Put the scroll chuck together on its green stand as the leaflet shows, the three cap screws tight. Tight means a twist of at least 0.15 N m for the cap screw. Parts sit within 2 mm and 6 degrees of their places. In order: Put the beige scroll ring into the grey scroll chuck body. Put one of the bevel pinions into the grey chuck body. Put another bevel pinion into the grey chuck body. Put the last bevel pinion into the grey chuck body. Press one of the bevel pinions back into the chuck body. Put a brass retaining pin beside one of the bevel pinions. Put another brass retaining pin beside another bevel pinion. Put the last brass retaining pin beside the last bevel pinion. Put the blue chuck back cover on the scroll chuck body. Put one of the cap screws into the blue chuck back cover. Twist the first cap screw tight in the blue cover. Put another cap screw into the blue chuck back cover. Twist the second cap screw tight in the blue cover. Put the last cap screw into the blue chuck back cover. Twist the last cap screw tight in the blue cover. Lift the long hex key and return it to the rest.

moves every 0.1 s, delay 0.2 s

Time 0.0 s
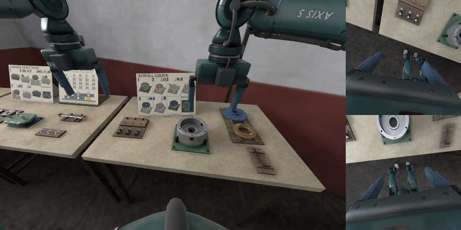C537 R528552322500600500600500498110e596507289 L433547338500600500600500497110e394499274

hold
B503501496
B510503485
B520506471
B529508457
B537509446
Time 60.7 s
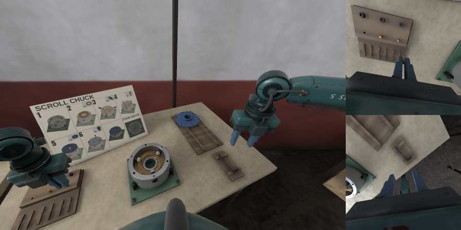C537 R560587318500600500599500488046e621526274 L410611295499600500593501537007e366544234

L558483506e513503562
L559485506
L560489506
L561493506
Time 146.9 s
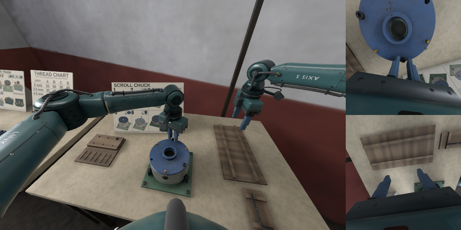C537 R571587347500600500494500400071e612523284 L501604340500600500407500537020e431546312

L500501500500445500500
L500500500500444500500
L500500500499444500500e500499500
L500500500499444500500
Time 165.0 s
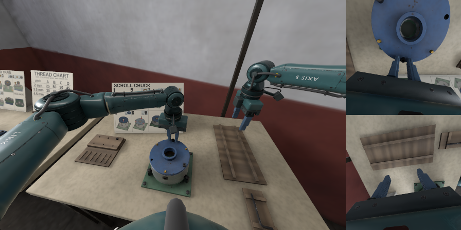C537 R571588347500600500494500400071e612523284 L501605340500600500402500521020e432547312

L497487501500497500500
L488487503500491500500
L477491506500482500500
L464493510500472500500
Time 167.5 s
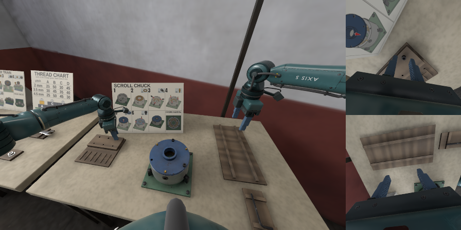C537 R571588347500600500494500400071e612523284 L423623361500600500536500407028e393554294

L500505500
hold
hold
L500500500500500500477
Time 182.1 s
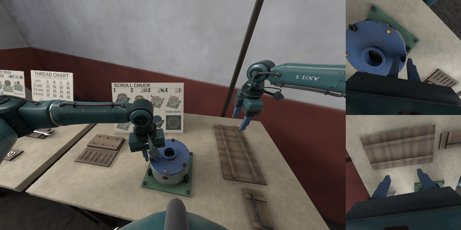C537 R571587347500600500494500400071e612523284 L480605316500600500405500469020e406545303

L501500500500442500500
L500500500500442500500e499500500
L500500500500442500500
L500500500500441500500
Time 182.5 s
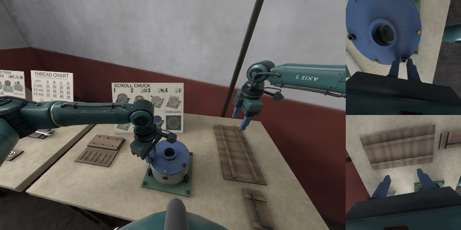C537 R571588347500600500494500400071e612523284 L480605316500600500474500404020e406546304

L500500500500442500500e499499500
L500500500500442500500
L500500500500442500500
L500500500500442500500
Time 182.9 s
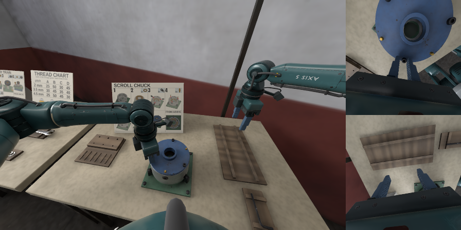C537 R571587347500600500494500400071e612523284 L480605316500600500549500413020e406545304

L500500500500442500500e500501500
L500500500500442500500
L500500500500441500500e499498500
L500500500500441500500
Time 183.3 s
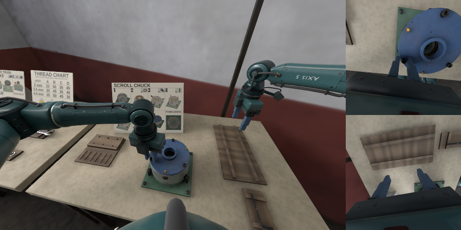C537 R571587347500600500494500400071e612523284 L480605316500600500598500482020e406546304

L500500500500442500500
L500500500500446500480
L500500500500466500500
hold
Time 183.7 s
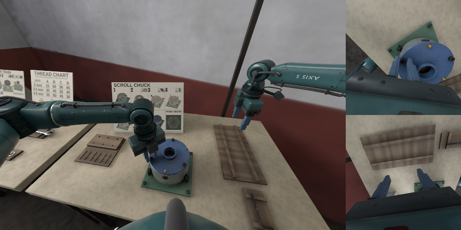C537 R571587347500600500494500400071e612523284 L480605316500600500569500572019e406547304

hold
hold
hold
L501500501500524499500
L501500501500549499500e500496500
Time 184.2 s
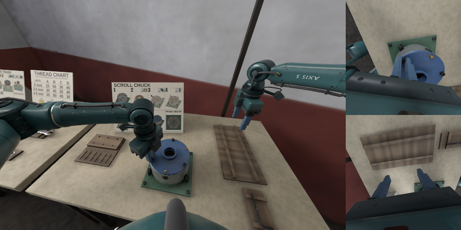C537 R571587347500600500494500400071e612523284 L480604316500600500553500585011e406547304

L501500500500558500500
L500500500500558500500
L500500500500558500500
L499500500500558500500e500498500
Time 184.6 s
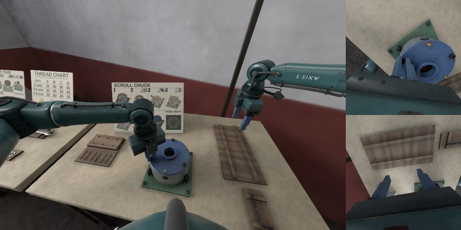C537 R571587347500600500494500400071e612523284 L480605316500600500595500531011e406546304

L499500500500558500500
L498500500500558500500
L498500500500558500500e499496500
L498500500500558500500
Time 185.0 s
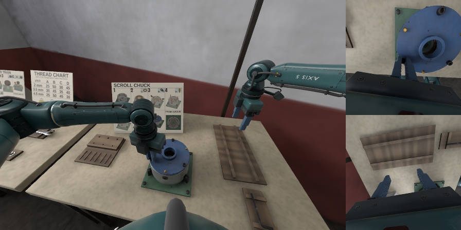C537 R571587347500600500494500400071e612523284 L480605316500600500590500456011e406546304

L497500500501558501500
L497500501501558501500
L497500501500558501500
L497500502501558501500e499497500
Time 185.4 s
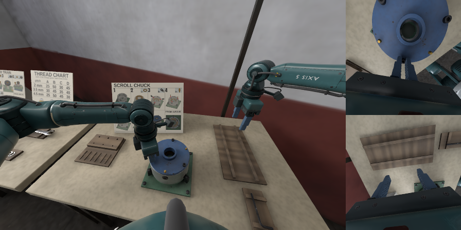C537 R571587347500600500494500400071e612523284 L480605316501600500523499403011e406546304

L497500502501558501500
L497500503501558500500
L497500503501558500500e499498500
L497500503501557500500
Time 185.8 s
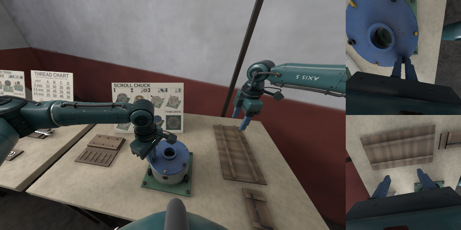C537 R571587347500600500494500400071e612523284 L480605316500600499439500421011e406545304

L498500504502558500500
L498500504502558500500
L499500504501558500500e500497501
L499499504501557500500e501496500
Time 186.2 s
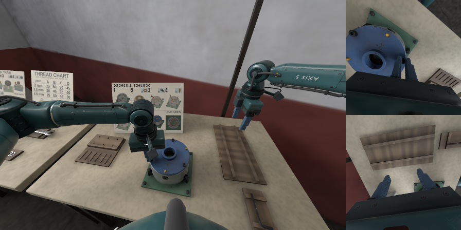C537 R571587347500600500494500400071e612523284 L480605316500600499400500497011e406546304

L499499504501558499500e501498500
L500499504501554499510e499499500
L500499503502533499509e499498499
L500500501501512500500
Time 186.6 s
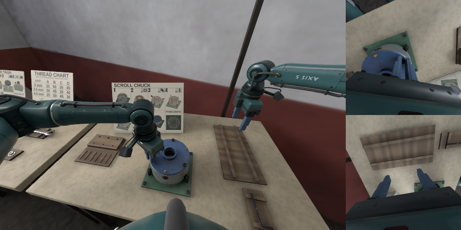C537 R571587347500600500494500400071e612523284 L480605316500600498434501575011e406545304

L500500500
hold
hold
L500501500500476500500
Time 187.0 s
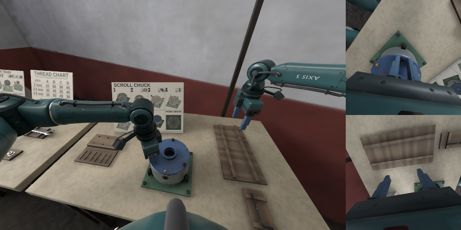C537 R571587347500600500494500400071e612523284 L480604316500600500460500591020e406544304

L500501500500452500500
L500500500500444500500e500500500
L500500500500444500500
L500500500500444500500
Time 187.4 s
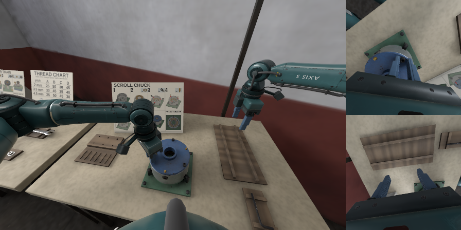C537 R571587347500600500494500400071e612523284 L480605316500600500430500571020e406545304

L500501500500444500500e500501501
L500500500500444500500
L500500499500444500500
L500500499500444500500e500499501
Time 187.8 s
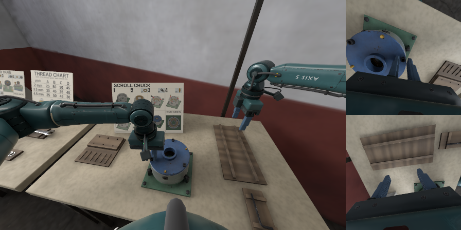C537 R571587347500600500494500400071e612523284 L480605316500600500401500484020e406545304

L500500500500444500500
L500500500500444500500
L500500500499444500500
L500500500499444500500e501498501
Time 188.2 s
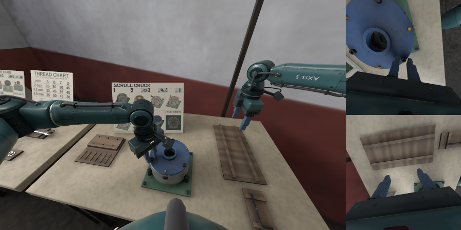C537 R571587347500600500494500400071e612523284 L480605316500600500438500421020e406545304

L500500500500444500500
L500500500500444500500
L500500500500444500500
L500500501500444500500
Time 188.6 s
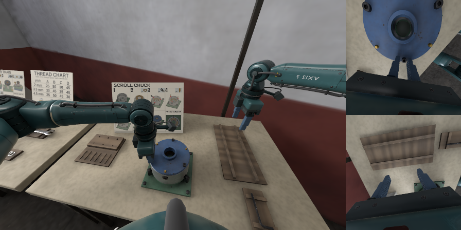C537 R571587347500600500494500400071e612523284 L480605316500600500519500402020e406545304

L500500500500444500500e500500500
L500500500500444500500
L500500500500444500500e500500500
L500501500499444500500
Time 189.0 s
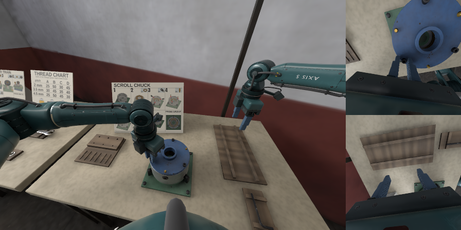C537 R571587347500600500494500400071e612523284 L480605316500600500586500449020e406546303

L500500500499444500500e499499500
L500500500500445500500
L500499500500444500500
L500500500500444500500
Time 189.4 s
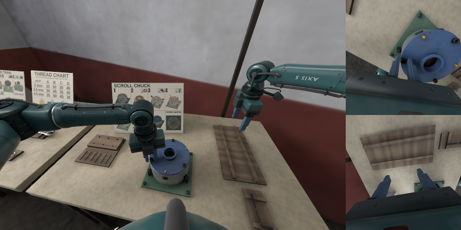C537 R571588347500600500494500400071e612523284 L480605316500600500595500532020e406547304

L500500500500448500480
L500500500500468500500e500498500
L500500500500489500500
hold
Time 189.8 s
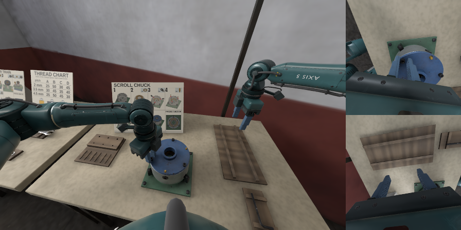C537 R571587347500600500494500400071e612523284 L480605316500600500541500591019e406547303

L500500501500500500500
hold
hold
L500500501500524500500
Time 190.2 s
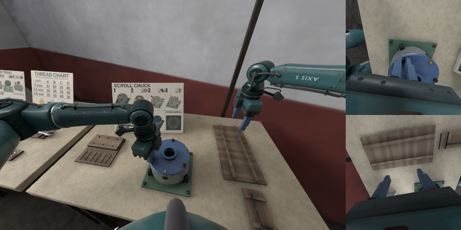C537 R571588347500600500494500400071e612523284 L480605316500600499531500595011e406547303

L501500501501548500500
L500500501501555500500
L500500501500556500500e499498500
L500500501500556500500
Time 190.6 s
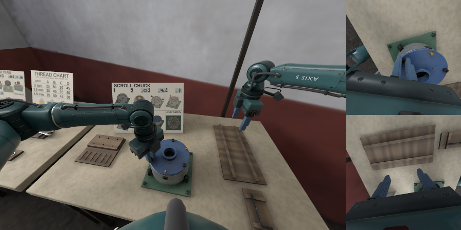C537 R571588347500600500494500400071e612523284 L480605316500600500570500571011e406547304

L500500500500556500500
L499500500500556500500e500497500
L499500500500556500500
L499500500500556500500
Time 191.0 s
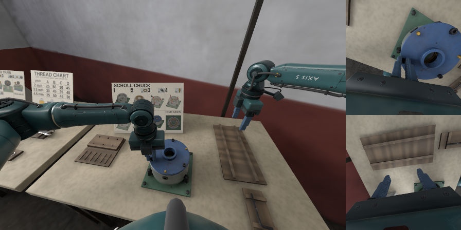C537 R571587347500600500494500400071e612523284 L480605316500600500600500494011e406547304

L498500500500556500500
L498500500500556500500e500497500
L498500501500556501500
L497500501501556501500
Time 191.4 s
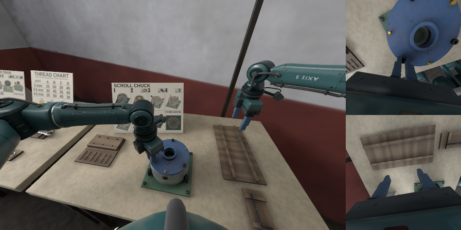C537 R571587347500600500494500400071e612523284 L480605316501600500552499415011e406546304

L497500501501555500500
L497500502501556500500e499496500
L497500502501556501500
L497500502501555501500
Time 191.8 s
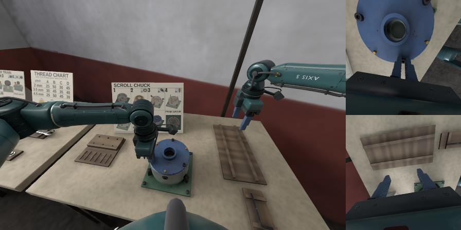C537 R571587347500600500494500400071e612523284 L480605316501600499481500402011e406546304

L497500503501556501500
L497500503501556500500
L498500503501556500500e499497500
L498500503501556500500
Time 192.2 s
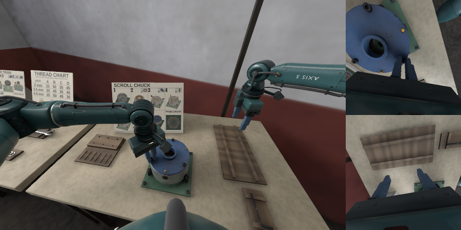C537 R571587347500600500494500400071e612523284 L480605316500600499413500450011e406546304

L498500503501556500500
L499500503501555500500e500498501
L499499503501556500500
L499499503501556499500
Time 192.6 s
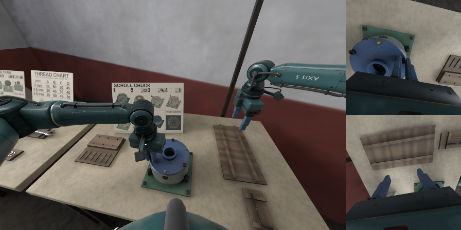C537 R571587347500600500494500400071e612523284 L480605316500600499409500542011e406545304

L500499503501552499510e499498500
L500499503501532499509
L500499502501511500500
hold
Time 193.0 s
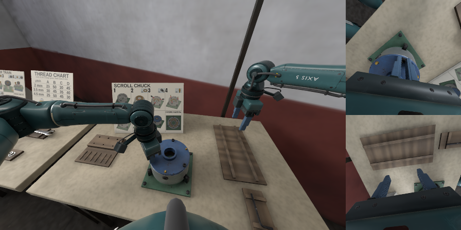C537 R571588347500600500494500400071e612523284 L480606316500600499456500590017e406545304

hold
hold
L500501500500476500500
L500501500500453500500
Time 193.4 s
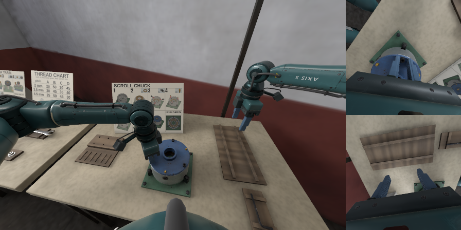C537 R571588347500600500494500400071e612523284 L480605316500600500459500591020e406545304

L500500500500446500500e499500500
L500500500500446500500
L500500500500445500500
L500501500500445500500e501500501
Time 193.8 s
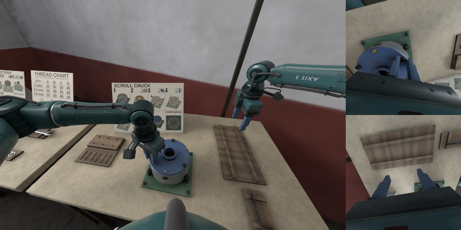C537 R571588347500600500494500400071e612523284 L480606316500600500412500547020e406545304

L500500500500445500500
L500500500500445500500
L500500500500445500500e500499501
L500500500500445500500
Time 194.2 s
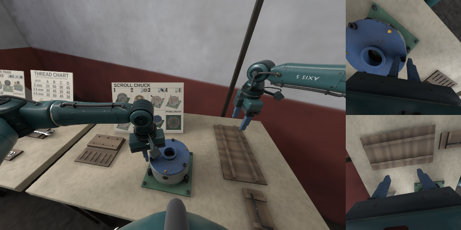C537 R571587347500600500494500400071e612523284 L480605316500600500406500466020e406545304

L500500500500445500500
L500500500499445500500
L500500500499445500500e501498501
L500500500500445500500
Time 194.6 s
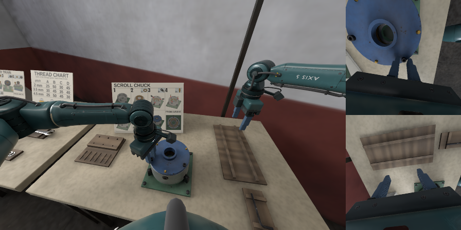C537 R571587347500600500494500400071e612523284 L480605316500600500462500408020e406546304

L500500500500445501500
L500500500500446500500
L500500500500445500500
L500500500500445500500e500500500
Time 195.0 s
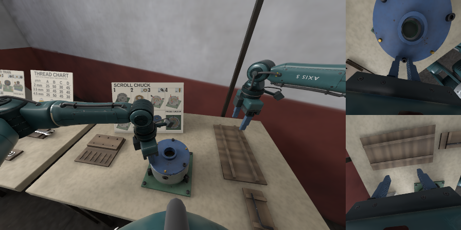C537 R571587347500600500494500400071e612523284 L480605316500600500543500410020e406545304

L500500500500445500500
L500500500500445500500
L500501500500445500500e499499500
L500500500500445500500
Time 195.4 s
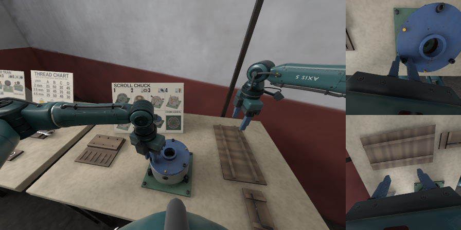C537 R571588347500600500494500400071e612523284 L480606316500600500598500482020e406547304

L500499500500445500500
L500500500500445500500
L500501500500445500500
L500500500500449500480e500500500
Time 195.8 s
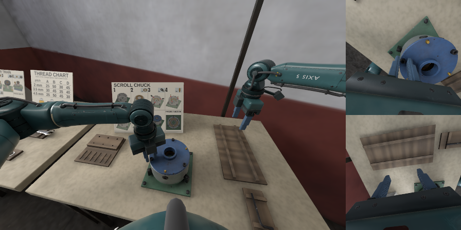C537 R571587347500600500494500400071e612523284 L480605316500600500586500552020e406546304

L500500500500468500500
L500500500500489500500
hold
hold
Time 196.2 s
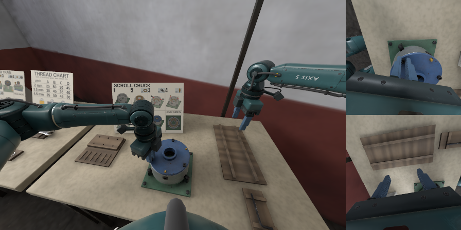C537 R571587347500600500494500400071e612523284 L480606316500600500541500591011e406548304

hold
L501500501500524499500
L501500501500549499500
L501500501500558500500e501497501
L500500500500558500500
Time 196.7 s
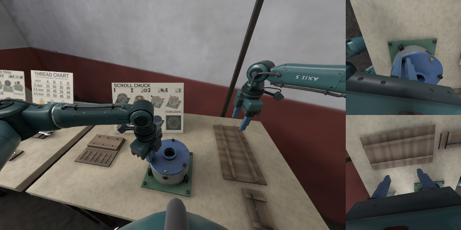C537 R571587347500600500494500400071e612523284 L480605316500600500554500584011e406548304

L500500500500557500500
L500500500500557500500e499497500
L499500500500558500500
L499500500500558500500
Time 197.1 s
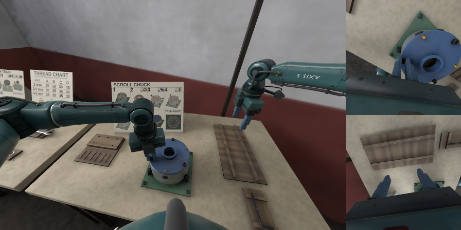C537 R571586347500600500494500400071e612522284 L480605316500600500600500502011e406546304

L498500500500557500500
L498500500500557500500e500496500
L497500500500557500500
L497500501501558501500
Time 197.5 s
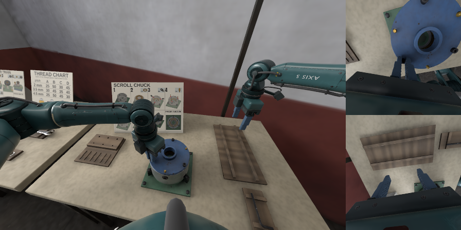C537 R571587347500600500494500400071e612523284 L480605316501600500566499425011e406546304

L497500501501557501500
L497500501501557501500
L497500502501557501500e499496500
L497500502501557500500
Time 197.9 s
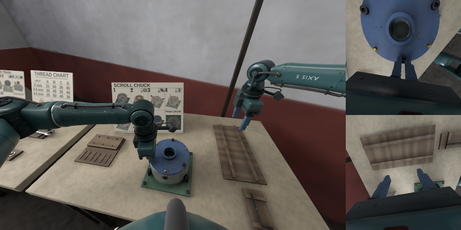C537 R571587347500600500494500400071e612523284 L480605316501600499495500400011e406546304

L497500503501557500500
L497500503501558501500
L497500503501557501500e500496501
L498500504501557500500
